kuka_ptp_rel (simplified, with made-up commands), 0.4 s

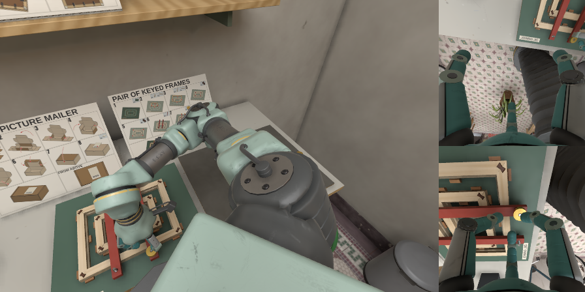R joints 60 48 -83 134 -153 114 116, 334 -195 103, 0 0 -100, -35 94 0, 36, tips 0 -26 146, 23 13 146, -23 13 147. L joints 109 27 -94 108 -108 109 -45, 444 86 345, 0 0 -100, 0 -100 0, 142, tips 0 82 147, 71 -41 147, -71 -41 147. Torso joints 506. Base. Head -65 44. Camera 60 -75 685, 30 -65 -70, -91 -42 0

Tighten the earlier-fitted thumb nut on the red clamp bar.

R: PTP_REL {A1 5.89, A2 2.73, A3 -4.76, A4 -5.68, A5 6.46, A6 -7.57, A7 -30.84}
R: GRIP(36.5)
L: PTP_REL {A1 0.01, A2 0.05, A3 0.01, A4 0.05, A5 0.00, A6 0.00, A7 0.01}
